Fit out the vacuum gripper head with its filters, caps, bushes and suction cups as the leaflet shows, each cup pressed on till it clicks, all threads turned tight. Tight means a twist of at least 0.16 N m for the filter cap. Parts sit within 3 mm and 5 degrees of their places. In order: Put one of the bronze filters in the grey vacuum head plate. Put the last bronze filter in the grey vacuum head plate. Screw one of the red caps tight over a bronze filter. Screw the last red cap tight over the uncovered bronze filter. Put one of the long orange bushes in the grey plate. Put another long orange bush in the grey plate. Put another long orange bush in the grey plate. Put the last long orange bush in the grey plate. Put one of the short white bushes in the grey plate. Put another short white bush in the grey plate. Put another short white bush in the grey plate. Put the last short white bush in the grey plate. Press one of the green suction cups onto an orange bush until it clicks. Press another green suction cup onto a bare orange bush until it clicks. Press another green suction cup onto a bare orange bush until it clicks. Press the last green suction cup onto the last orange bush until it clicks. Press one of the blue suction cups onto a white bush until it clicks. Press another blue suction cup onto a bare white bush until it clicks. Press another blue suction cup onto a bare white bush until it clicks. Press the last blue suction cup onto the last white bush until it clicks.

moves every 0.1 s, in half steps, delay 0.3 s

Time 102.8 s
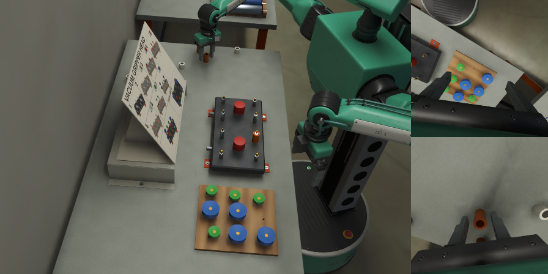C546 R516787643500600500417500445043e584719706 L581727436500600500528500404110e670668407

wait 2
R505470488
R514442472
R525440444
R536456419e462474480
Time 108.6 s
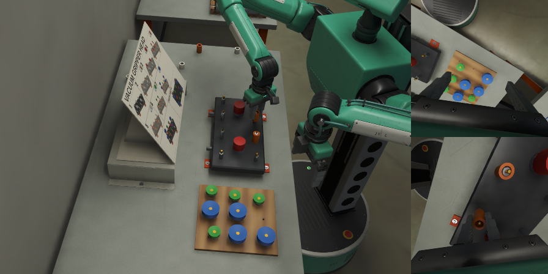C546 R562773534500600500416500445023e526686614 L581727436500600501528501404110e670668407

hold
hold
hold
hold
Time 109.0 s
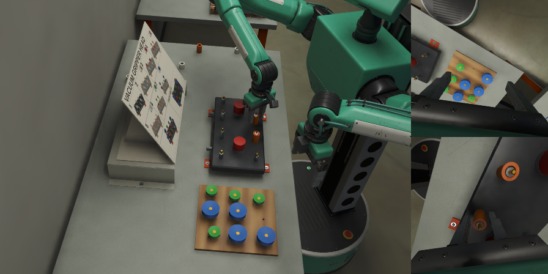C546 R562775533500600500416500445038e526688613 L581727436500600501528501404110e670668407

R498464509
R492430518500496500506
R477428549498492500500e517468576
R461450577500490500500
R450478599500488500500
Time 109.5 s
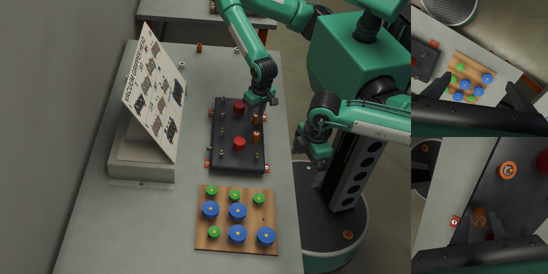C546 R561771534500600500417500445038e526687614 L581727436500600501528501404110e670668407

R445498604500488500500
R445506604500488500500e531530624
R445506604502486500500e539528618
R447506604502486500500e546532612
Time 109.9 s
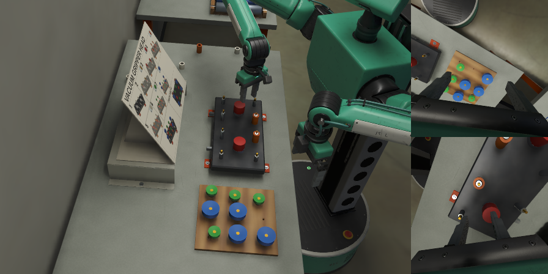C546 R553762550500600499421500438044e530683635 L581727436500600501528501404110e670668407

R447506604500488500500e553534608
R445506604500488502500
R443506603502488501500
R442508601502488501500
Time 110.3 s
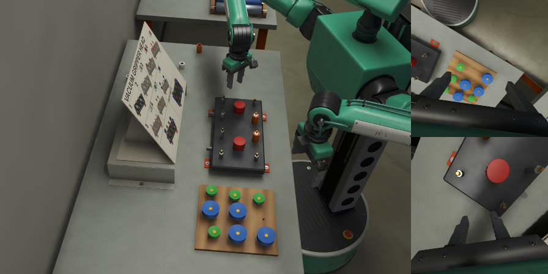C546 R541764572501600499427500431044e538690661 L581727436500600501528501404110e670668407

R437508598502488500500
R427508588500488500500e545526549
R413508573500488502500
R397506552502488501500
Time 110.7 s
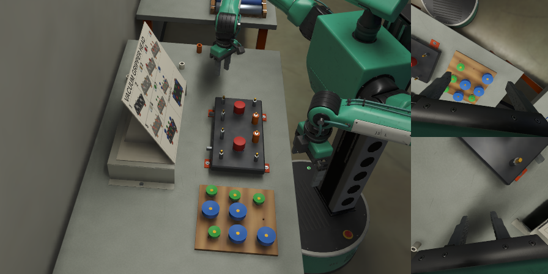C546 R529765593500600499434500425044e551698681 L581727436500600501528501404110e670668407

R389506533502488501500
R386506522502488501500
R385506518500488502500e459492459
R384504516500486502500e456490453
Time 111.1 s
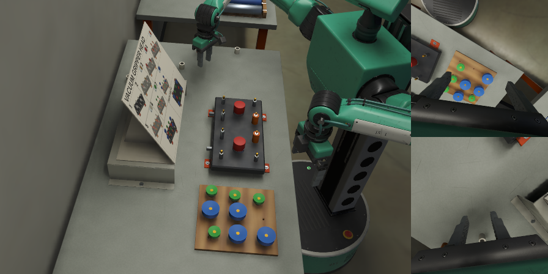C546 R507767607501600500442500419044e556703687 L581727436500600500528500404110e670668407

R384504514500486502500e452492446
R385504512500488502500
R384504512500488502500
R384504514500488502500
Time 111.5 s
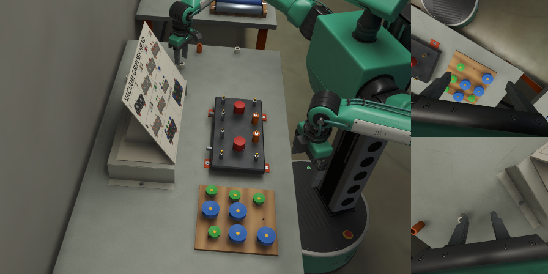C546 R486768611501600500449500414044e550702681 L581727436500600500528500404110e670668407

R384506514500488502500
R386506514500488502500
R389510511501488504500
R413520507501490504500
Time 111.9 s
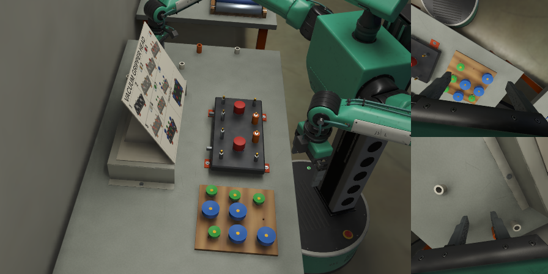C546 R462770614501600500456500410044e540703669 L581727436500600500528500404110e670668407

R443530504500492502500
R473522498
hold
hold
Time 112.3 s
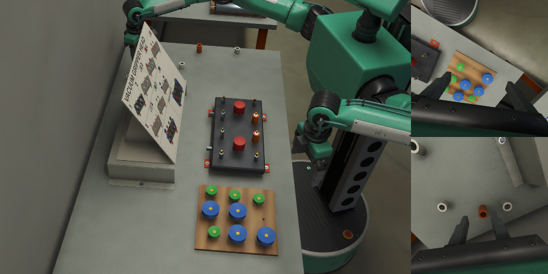C546 R442774617501600500463500407044e530708652 L581727436500600500528500404110e670668407

R502498500
R502500500500500502500
R501510498
R501522498
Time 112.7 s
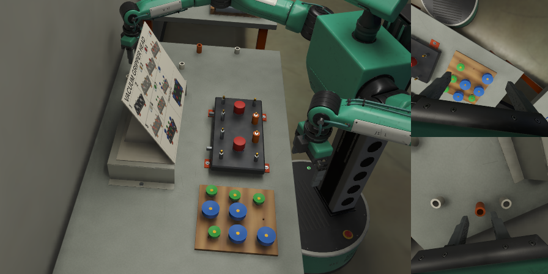C546 R440776617500600500465500406044e528710648 L581727436500600500528500404110e670668407

R501538498
R502546500
R502542500
R502528501e493514487
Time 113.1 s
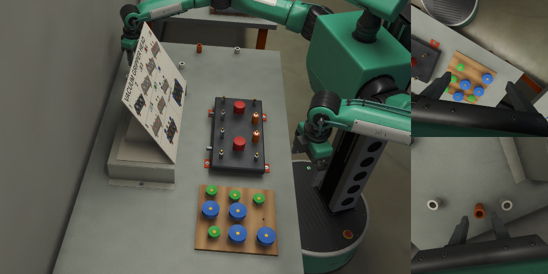C546 R440779616500600500465500406044e528711648 L581727436500600500528501404110e670668407

R502512500e495500487
Re496502491
hold
R502498501500500500470
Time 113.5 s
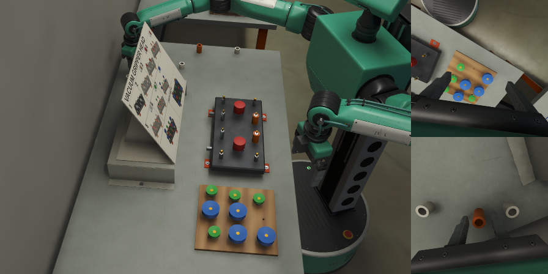C546 R440787616500600500465500407044e527715647 L581727436500600500528500404110e670668407

hold
hold
hold
hold
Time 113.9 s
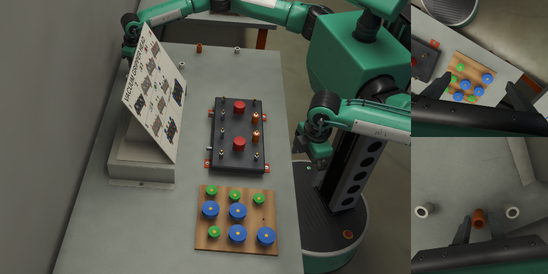C546 R440787616500600500465500406024e527715647 L581727436500600500528500404110e670668407

hold
hold
hold
R504498499
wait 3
R518468500
R536444495
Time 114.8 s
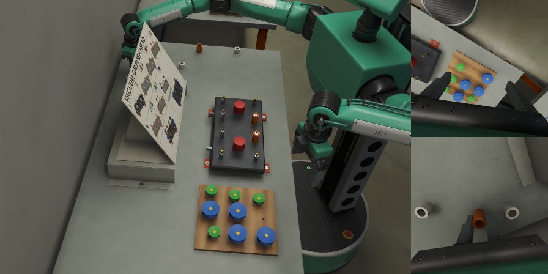C546 R440787616500600500465500406023e527715647 L581727436500600500528500404110e670668407

R568442492
R598462488
R612476487
R616482484e546478569
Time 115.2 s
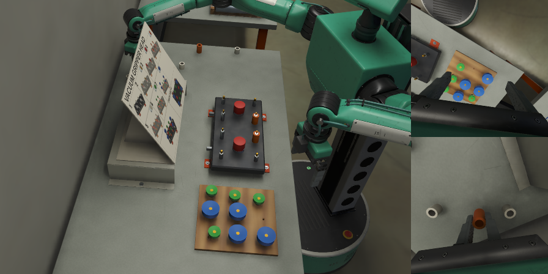C546 R444780615499600500465500406023e529711651 L581727436500600500528500404110e670668407

R614484484e543480559
R616484484
R616484484
R616484484
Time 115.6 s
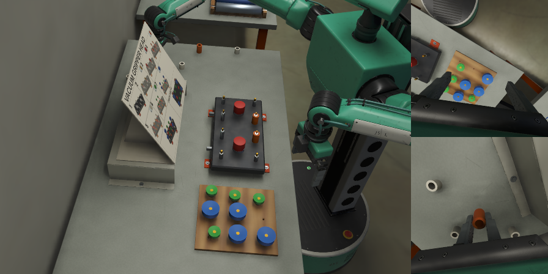C546 R467776612499600500465500406023e539705668 L581727436500600500528500404110e670668407

R614484484
R614482484e539498540
R613482483e535496535
R612482477e527498526
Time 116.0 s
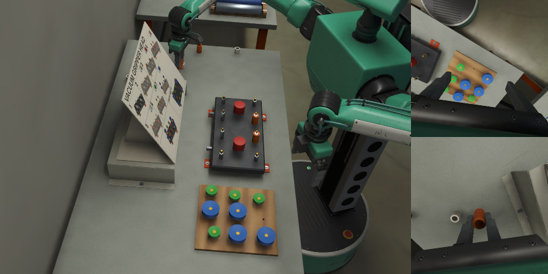C546 R490772609499600500465500406023e548704680 L581727436500600500528501404110e670668407

R601482459500500498500e505494503
R588482437e483482481
R561480413e455470451
R538480396e436466425
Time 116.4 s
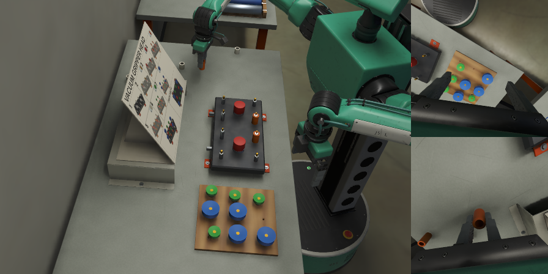C546 R513769605499600500465500406023e556704687 L581727436500600500528500404110e670668407

R522480388e431464410
R514482388e435466403
R512482388498500500500e440468397
R512482390e448472395
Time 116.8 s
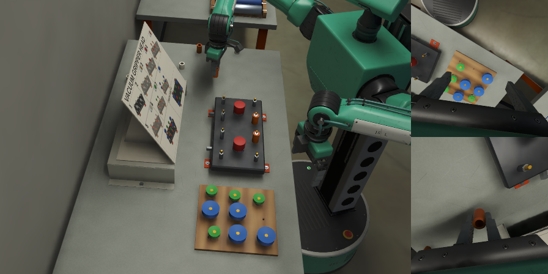C546 R525765586500600501465501406023e549698678 L581727436500600500528500404110e670668407

R512482388e453476392
R512482388e461478390
R512482388e467482389
R510482390e475484389
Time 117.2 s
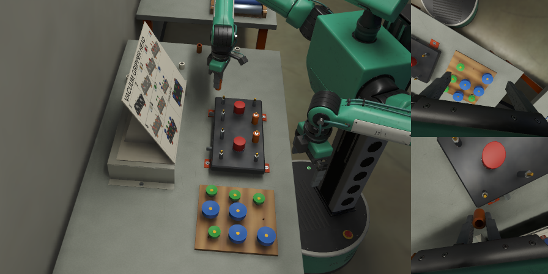C546 R527762563500600501465501406023e536691657 L581727436500600500528500404110e670668407

R510482390e481486389
R512482390e487490390
R513484392e492496391
R512488396e497500396
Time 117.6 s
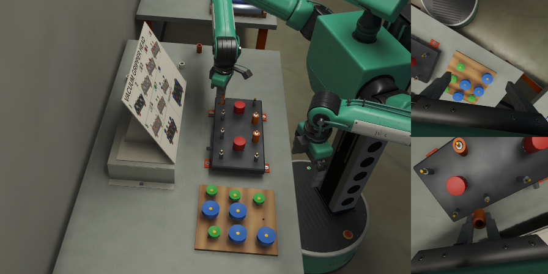C546 R529758539500600501465501406023e529687634 L581727436500600500528500404110e670668407

R509504420e498510416
R506520447e498514443
R503518477
R501506496
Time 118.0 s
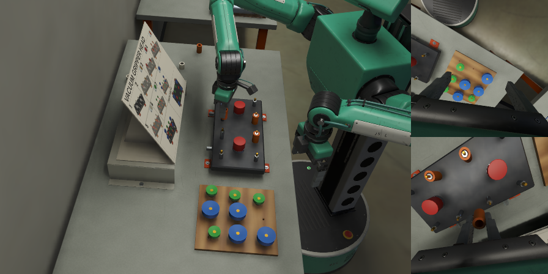C546 R531756516500600501465501406023e527685611 L581727436500600500528501404110e670668407

hold
hold
hold
hold
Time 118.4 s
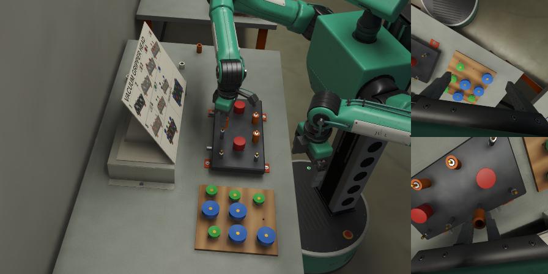C546 R532759511500600500465500406023e527687603 L581727436500600500528500404110e670668407

hold
R499498504
hold
hold
hold
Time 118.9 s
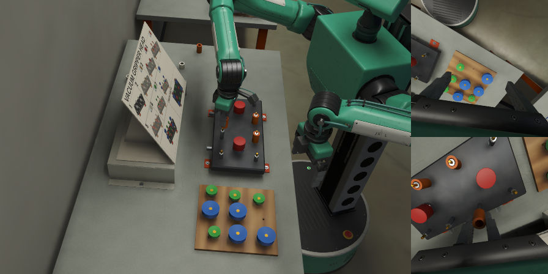C546 R532759511500600500465500406023e527687603 L581727436500600501528501404110e670668407

R501508504
R499516504
R497524505
R499524502
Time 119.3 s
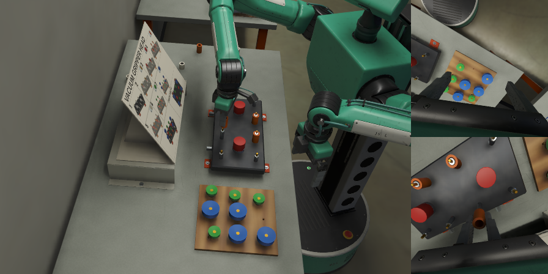C546 R531759511500600500465500406023e527687604 L581727436500600501528501404110e670668407

R500520502
R502514501
R502510501
R503506503
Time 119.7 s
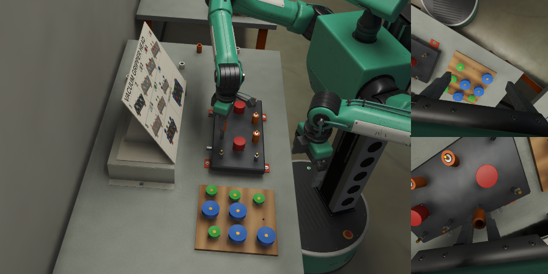C546 R531764512500600500465500406023e526689603 L581727436500600501528501404110e670668407

R501504504
hold
hold
hold
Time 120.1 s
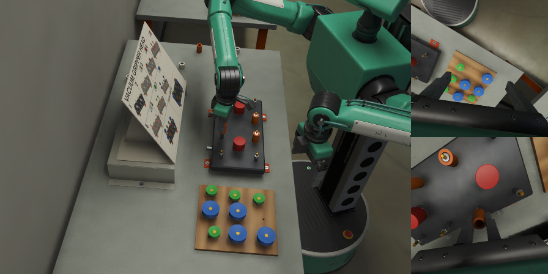C546 R531766512500600500465500406023e525690603 L581727436500600501528501404110e670668407

R502512501
R502526501
R500534502
R501532504
R503524503
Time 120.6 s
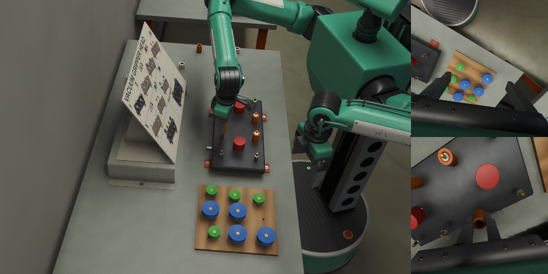C546 R531767512500600500465500406023e525691603 L581727436500600501528501404110e670668407

R502512501498500500515
R502504501500500500500
hold
hold
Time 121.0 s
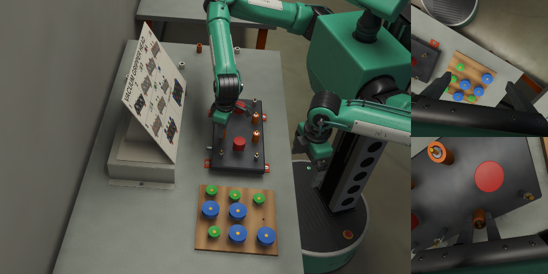C546 R531774512500600500465500406023e524695602 L581727436500600501528501404110e670668407

hold
hold
R501464504
R502428508500500500506
R497406523e512450530
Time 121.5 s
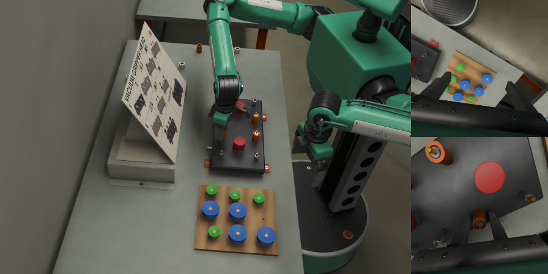C546 R531775512500600500465500406038e524695602 L581727436500600501528501404110e670668407

R495410547
R490438577
R486474602
R484500613500500500500
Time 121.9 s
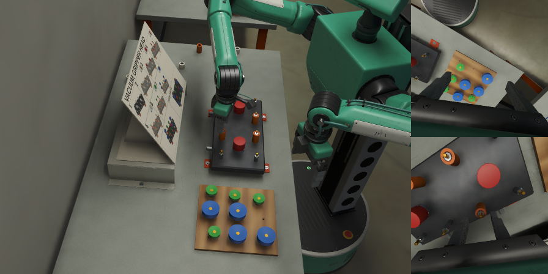C546 R531763513500600500465500406044e526689605 L581727436500600501528501404110e670668407

R484508613e512508606
R484512613e518510605
R486512612e524512605
R486512612
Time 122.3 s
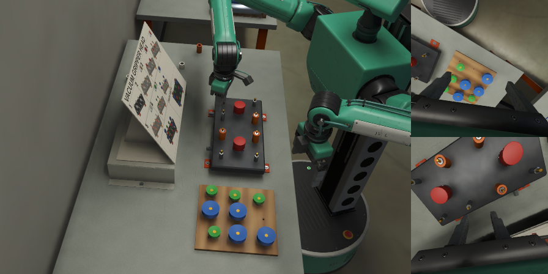C546 R528756532500600500465500406044e527686625 L581727436500600501528501404110e670668407

R484512613
R484512613
R484514613e545526598
R486512611e550528595
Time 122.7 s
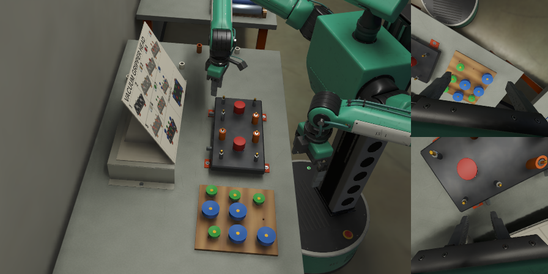C546 R524758555500600500465500406044e532688647 L581727436500600501528501404110e670668407

R486512611e554530588
R486512611e560532584
R484512613e565532581
R484512613e565536573
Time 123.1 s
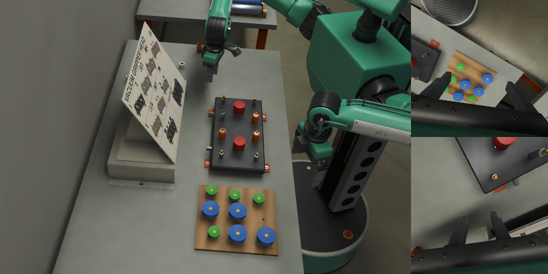C546 R521761578500600500465499406044e542694669 L581727436500600501528501404110e670668407

R486512611e566540566
R486514611e569538561
R484514611e566536552
R484512609
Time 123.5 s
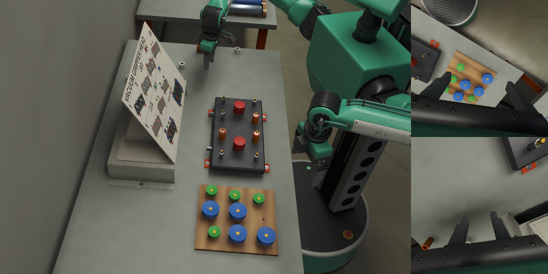C546 R517764601500600500465499406044e556702687 L581727436500600501528501404110e670668407

R484512611
R486512611
R486512611
R485514609
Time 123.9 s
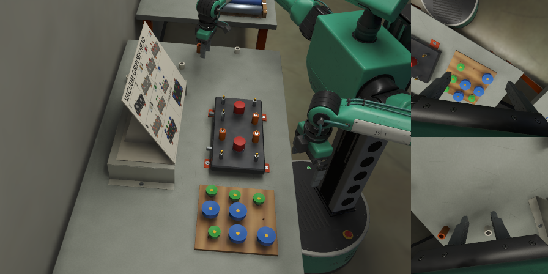C546 R514767624500600500465499406044e571710699 L581727436500600500528501404110e670668407

R486518602
R489526579
R492532551502500500500
R497522523
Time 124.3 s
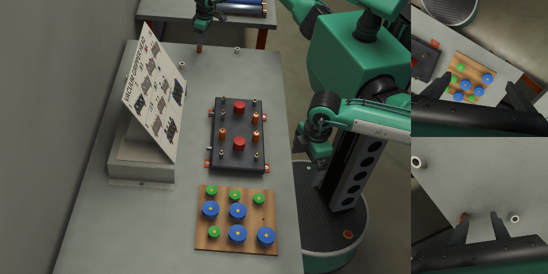C546 R510770647500600499465499406044e584717706 L581727437500600500528501404110e670668407

R502506508
hold
hold
hold
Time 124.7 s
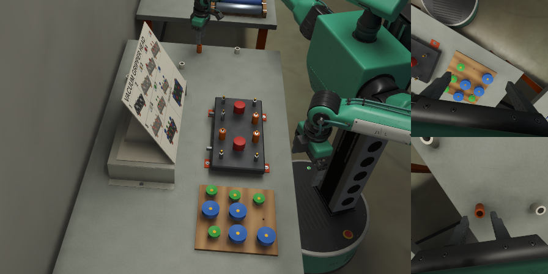C546 R508776660500600500465500406044e589720707 L581727437500600500528500404110e670668407

hold
R501498498
R501498496
hold
hold
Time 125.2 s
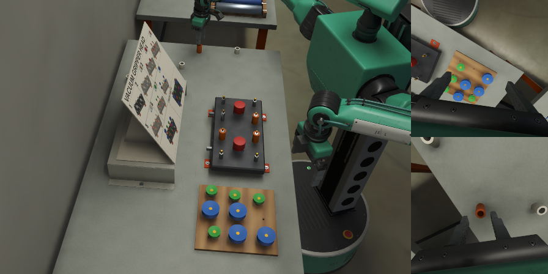C546 R508776660500600500465500406044e589720707 L581727437500600500528500404110e670668407

hold
R500508502
R497522503
R497538503
R500546502
